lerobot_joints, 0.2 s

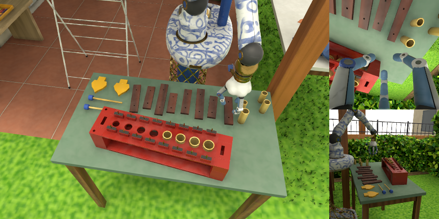R joints -32 32 -8 104 6 44 -58, 477 196 179, 0 0 -100, 19 98 0, 47, tips 0 -31 146, 27 16 146, -27 16 147. Torso joints 588. Base. Camera 1091 16 901, -60 -9 -79, -15 99 0
{"j1.pos": -31.8, "j2.pos": 31.8, "j3.pos": -8.4, "j4.pos": 104.0, "j5.pos": 5.9, "j6.pos": 44.5, "j7.pos": -58.4, "grip.pos": 33, "thumb_x.pos": 0.0, "thumb_y.pos": -31.4, "thumb_z.pos": 146.3, "index_x.pos": 27.3, "index_y.pos": 16.0, "index_z.pos": 146.3, "middle_x.pos": -27.5, "middle_y.pos": 15.9, "middle_z.pos": 147.0, "t1.pos": 587.7, "forward.pos": 0.0, "left.pos": 0.0, "turn_left.pos": 0.0}

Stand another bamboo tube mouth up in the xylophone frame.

{"j1.pos": -37.4, "j2.pos": 32.7, "j3.pos": -7.5, "j4.pos": 105.0, "j5.pos": 5.7, "j6.pos": 42.6, "j7.pos": -51.6, "grip.pos": 33, "thumb_x.pos": 0.0, "thumb_y.pos": -31.5, "thumb_z.pos": 146.3, "index_x.pos": 27.5, "index_y.pos": 16.0, "index_z.pos": 146.2, "middle_x.pos": -27.6, "middle_y.pos": 15.9, "middle_z.pos": 146.9, "t1.pos": 587.6, "forward.pos": 0.0, "left.pos": 0.0, "turn_left.pos": 0.0}
